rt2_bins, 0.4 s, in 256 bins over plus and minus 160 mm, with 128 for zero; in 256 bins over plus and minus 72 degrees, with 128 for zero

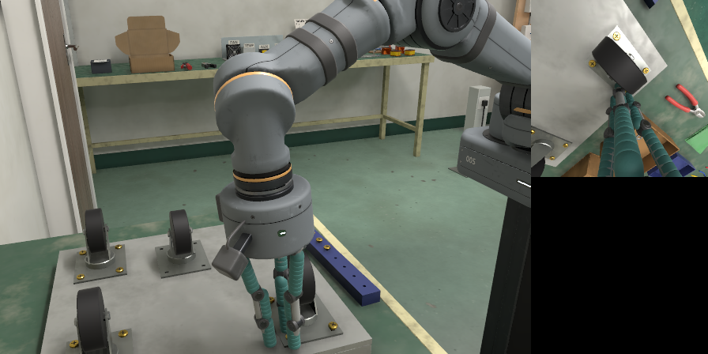R 605 201 826, -10 0 -100, -100 0 10, 20. Base. Camera 754 651 1215, -26 -90 -36, -96 29 -2

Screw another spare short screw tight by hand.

0 126 133 128 128 128 202 216 128 128 128
